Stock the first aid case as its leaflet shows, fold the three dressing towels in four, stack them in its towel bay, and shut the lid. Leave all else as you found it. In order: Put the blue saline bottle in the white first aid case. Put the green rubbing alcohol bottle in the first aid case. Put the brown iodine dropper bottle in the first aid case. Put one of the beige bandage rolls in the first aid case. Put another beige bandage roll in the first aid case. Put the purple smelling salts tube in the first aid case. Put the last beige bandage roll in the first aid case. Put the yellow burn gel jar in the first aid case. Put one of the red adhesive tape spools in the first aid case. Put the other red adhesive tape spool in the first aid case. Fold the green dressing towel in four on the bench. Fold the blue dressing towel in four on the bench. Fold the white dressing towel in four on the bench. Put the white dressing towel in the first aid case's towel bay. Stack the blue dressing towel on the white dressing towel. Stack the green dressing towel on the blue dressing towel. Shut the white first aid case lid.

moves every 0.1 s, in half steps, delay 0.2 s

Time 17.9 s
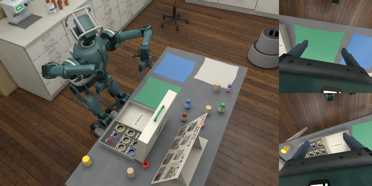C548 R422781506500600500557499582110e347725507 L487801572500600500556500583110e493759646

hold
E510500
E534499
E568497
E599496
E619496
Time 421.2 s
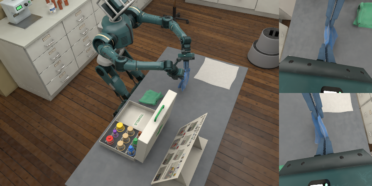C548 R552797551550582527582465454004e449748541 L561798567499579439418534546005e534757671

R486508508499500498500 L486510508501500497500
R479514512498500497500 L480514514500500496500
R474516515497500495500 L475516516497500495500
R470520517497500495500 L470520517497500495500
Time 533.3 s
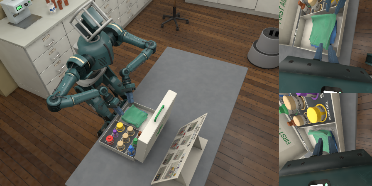C548 R443816493548583471429556541019e351758474 L458818519516571431428556541018e499771615

R513460490507500512500 L531460542509502516500
R519460485507500512504 L536460544510500517505
R521458484508500509500 L538466543510496517500
R521454481508498507504 L539472540512490516503
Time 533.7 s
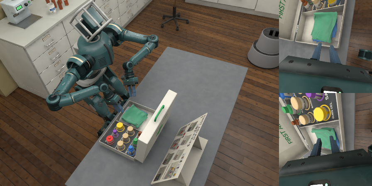C548 R445807491541588475424548544031e354755473 L464810528507576436423545545030e504763626

R521454476509496504500e513480499 L537480532512482516500
R522452474510494501503e507478500 L535488529514476517504
R521454476510494501500e509484500 L532492528513474515500
R519458477508496502500 L530494524512476514500
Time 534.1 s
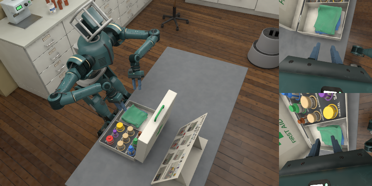C548 R450797486537591482421541545039e357750472 L472804536503582443413530539038e506760635

R517466481507496500500 L524494518510480513500
R513476486504498500500 L517496513508486509500
R507486492 L509498508
R501496497500500500500 L504500502
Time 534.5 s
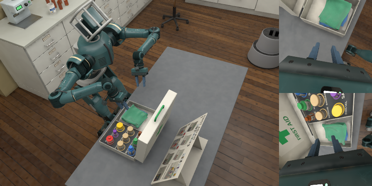C548 R454789482537592489419538545038e360748472 L478803541503587450405518526038e506758637

hold
hold
R500500500
hold
E491494
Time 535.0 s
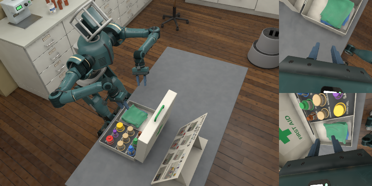C548 R454788481537592489419538545038e360748472 L479802542503587451405517525038e507758638

E467478
E438458
E417443
E415442
E436456
